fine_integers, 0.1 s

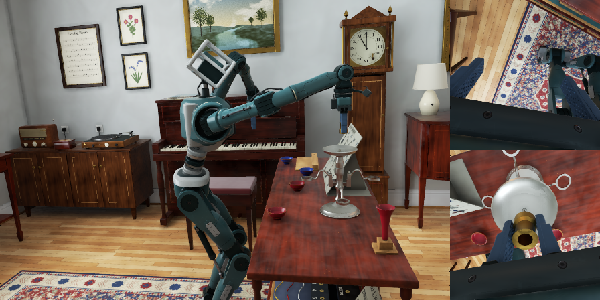R 548 -463 339, 0 0 -100, -27 -96 0, 31. L 299 380 244, 0 -1 -100, -6 -100 1, 110. Base. Camera 50 -1879 592, 3 98 -21, 100 -4 -6
54846,-46315,33932,-31123,4229,12,3055,29879,37951,24390,31294,-910,-56,11000,0,0,0

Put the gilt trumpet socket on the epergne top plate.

54869,-46177,30632,-31103,4224,0,146,29885,37936,24395,31297,-911,-57,11000,0,0,0
